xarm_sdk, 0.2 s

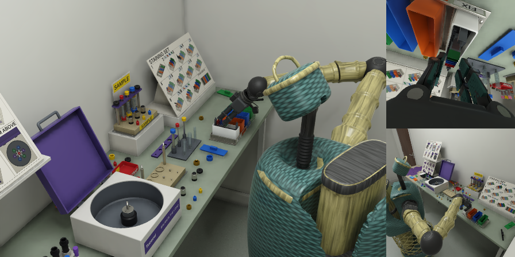R 663 -276 911, 59 23 -78, -39 92 -2, 33. Base. Camera -598 977 1922, 66 -55 -52, -65 -76 -2
arm.set_servo_cartesian([663.4, -275.6, 911.3, -178.6, 39.0, -156.4])
arm.set_gripper_position(254)
base.move(0.0, 0.0, 0.0)

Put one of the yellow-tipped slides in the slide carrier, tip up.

arm.set_servo_cartesian([664.6, -267.7, 934.8, -178.5, 39.0, -156.3])
base.move(-0.1, 0.0, 0.0)
